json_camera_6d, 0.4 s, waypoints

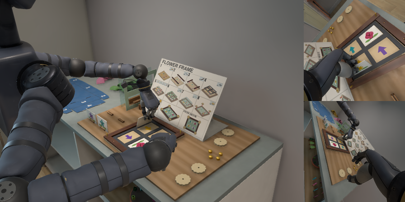R 33 178 859, 21 64 73, -2 -75 66, 48, tips 15 15 125, 23 78 126, 6 78 125, -10 40 66, -21 39 60. L -28 77 1344, -14 76 64, -61 -57 55, 0, tips 15 -39 124, 23 -52 125, 7 -52 125, -10 -42 56, -22 -41 51. Base. Camera 748, -5 -90 -44
{"right": {"position": [0.033, 0.178, 0.859], "rotation": [-0.977, 0.151, 0.149, -0.015, -0.749, 0.662], "gripper": 0.048, "thumb": [0.015, 0.015, 0.125], "index": [0.023, 0.078, 0.126], "middle": [0.006, 0.078, 0.125], "ring": [-0.010, 0.040, 0.066], "little": [-0.021, 0.039, 0.060]}, "left": {"position": [-0.028, 0.077, 1.344], "rotation": [-0.777, 0.316, -0.545, -0.615, -0.569, 0.546], "gripper": 0.000, "thumb": [0.015, -0.039, 0.124], "index": [0.023, -0.052, 0.125], "middle": [0.007, -0.052, 0.125], "ring": [-0.010, -0.042, 0.056], "little": [-0.022, -0.041, 0.051]}, "base": [0.000, 0.000, 0.000]}

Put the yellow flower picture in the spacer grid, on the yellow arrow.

{"right": {"position": [0.033, 0.178, 0.859], "rotation": [-0.977, 0.151, 0.148, -0.015, -0.749, 0.662], "gripper": 0.048, "thumb": [0.015, 0.014, 0.125], "index": [0.023, 0.078, 0.126], "middle": [0.006, 0.078, 0.125], "ring": [-0.010, 0.040, 0.066], "little": [-0.021, 0.039, 0.060]}, "left": {"position": [-0.026, 0.086, 1.347], "rotation": [-0.764, 0.333, -0.553, -0.630, -0.571, 0.526], "gripper": 0.000, "thumb": [0.017, -0.050, 0.120], "index": [0.022, -0.046, 0.123], "middle": [0.006, -0.048, 0.123], "ring": [-0.010, -0.042, 0.056], "little": [-0.021, -0.041, 0.053]}, "base": [0.000, 0.000, 0.000]}
